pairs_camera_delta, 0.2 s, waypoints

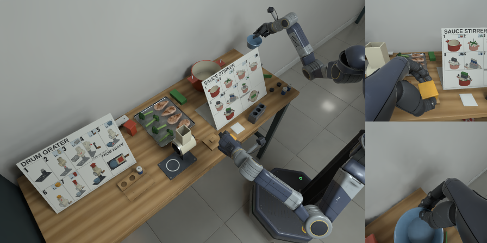R 434 -513 1530, -65 46 60, 22 -64 74, 0, tips 14 40 124, 23 51 126, 6 53 125, -10 43 56, -22 42 51. L 217 77 1133, 25 -7 97, 78 60 -16, 31, tips 15 -23 124, 24 -69 126, 6 -69 125, -10 -43 55, -22 -42 51. Base. Camera 1173, -1 -59 -81

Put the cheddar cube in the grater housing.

R: position x=-4 y=+2 z=-2 rotation rx=+0.1 ry=+0.2 rz=-0.1 thumb thumb_x=+3 thumb_y=+27 thumb_z=-13 index index_x=-4 index_y=-15 index_z=-7 middle middle_x=-1 middle_y=-10 middle_z=-6 ring ring_x=+1 ring_y=-1 ring_z=+0 little little_x=+1 little_y=-1 little_z=+1 | L: position x=-4 y=+3 z=+0 rotation rx=+0.0 ry=+0.1 rz=-0.3 grip=-15 thumb thumb_x=+0 thumb_y=-9 thumb_z=-2 index index_x=+0 index_y=+6 index_z=-1 middle middle_x=+0 middle_y=+3 middle_z=-1 ring ring_x=+0 ring_y=+1 ring_z=+0 little little_x=+1 little_y=+0 little_z=+1 | base forward=+63 left=+53 turn_left=+0.3
